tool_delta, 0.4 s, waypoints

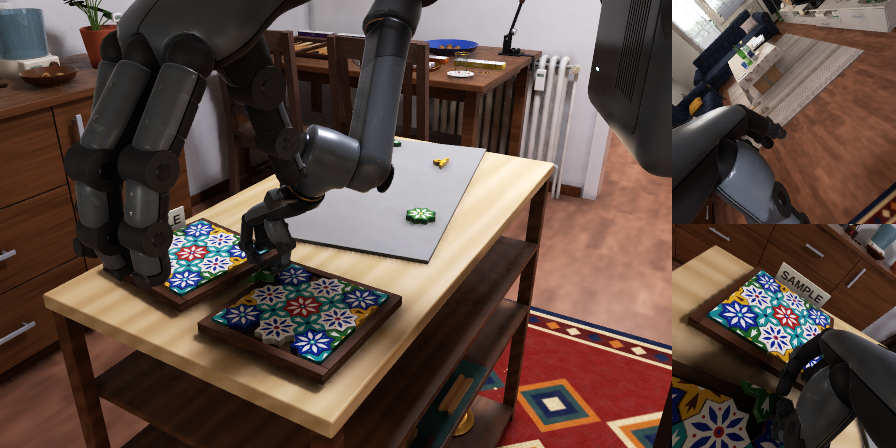R -112 472 825, -3 100 -8, -73 4 69, 0, tips 16 34 108, 24 52 109, 6 44 64, -13 42 57. L -66 123 288, 0 100 -1, 63 0 77, 96, tips 17 13 122, 29 -106 123, 6 -107 125, -18 -107 121. Base. Camera 1285, -1 44 90, 100 1 0

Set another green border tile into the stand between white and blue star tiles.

R498491505501501499500t502507497i499494496m500500500r500499500 L500500500 B500500500
